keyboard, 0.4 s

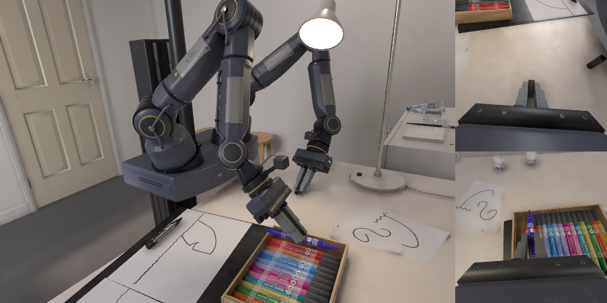R 128 380 512, 59 73 -35, -51 0 -86, 13. L 201 421 800, -49 74 -46, -68 0 73, 12. Camera 1179, -2 34 94, 100 7 0

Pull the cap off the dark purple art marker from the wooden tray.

R> f3 x13 L> a1 f1 z33
